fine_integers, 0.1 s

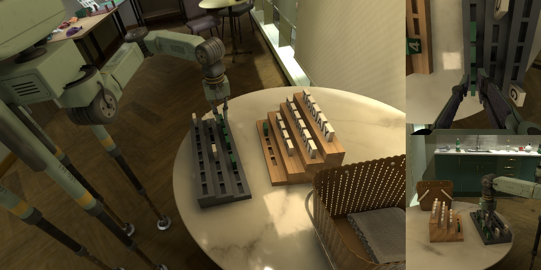R 605 87 847, 0 0 -100, -100 -5 0, 17. Base. Camera 596 -577 1346, -9 75 -65, 98 -6 -19
60525,8746,84669,-22717,21655,-2,1744,0,0,0

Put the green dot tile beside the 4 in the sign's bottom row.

60622,8740,82503,-22721,21661,5,2364,-5,4,0
